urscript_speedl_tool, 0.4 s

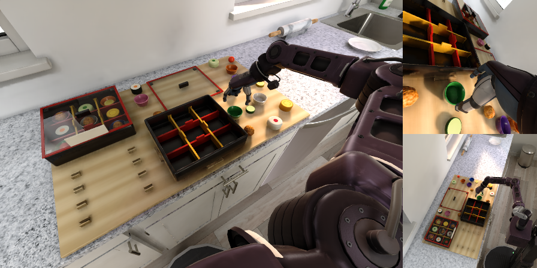R 123 430 489, 0 100 1, -97 0 22, 45, tips 13 0 105, 12 79 105, 6 37 62, -8 34 55, -18 33 50. Base. Camera 1421, 0 79 62, 100 0 0

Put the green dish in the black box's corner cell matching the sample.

speedl(in_tool([0.004, -0.001, 0.084, 0.00, 0.00, 0.00]), a=5)
rq_move(111)
set_thumb([0.000, 0.000, 0.000])
set_index([0.000, 0.000, 0.000])
set_middle([0.000, 0.000, 0.000])
set_ring([0.000, 0.000, 0.000])
set_little([0.000, 0.000, 0.000])
set_base([0.000, 0.000, 0.000])
